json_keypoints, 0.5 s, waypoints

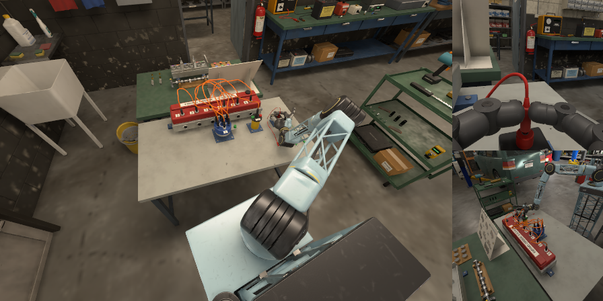R 713 -634 93, 88 -47 -1, -47 -88 0, 2, tips 0 -15 156, 30 95 176, 0 11 159, -30 95 176. Base. Camera 4 171 975, 53 -27 -81, -45 -89 0
{"arm": {"points": [607.9, -576.9, 94.7, 718.8, -623.9, 93.1, 708.1, -643.7, 93.1], "thumb": [0.0, -15.2, 156.4], "index": [30.3, 94.9, 176.3], "middle": [0.0, 10.6, 159.5], "ring": [-30.3, 94.5, 176.2]}, "base": [0.0, 0.0, 0.000]}

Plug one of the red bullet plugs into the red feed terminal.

{"arm": {"points": [607.5, -576.8, 81.8, 717.8, -625.0, 79.6, 708.3, -642.6, 79.6], "thumb": [0.0, 1.8, 145.2], "index": [30.3, 95.0, 175.6], "middle": [0.0, -17.5, 139.0], "ring": [-30.3, 94.2, 176.3]}}
